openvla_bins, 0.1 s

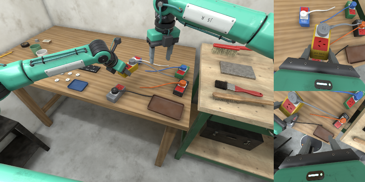R 96 -135 575, 1 68 73, 95 -24 21, 64. L -64 -104 724, 38 23 89, 75 49 -45, 55. Camera 576, 0 -68 -73

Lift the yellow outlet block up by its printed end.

123 129 129 128 126 126 148 138 133 115 128 138 139 103
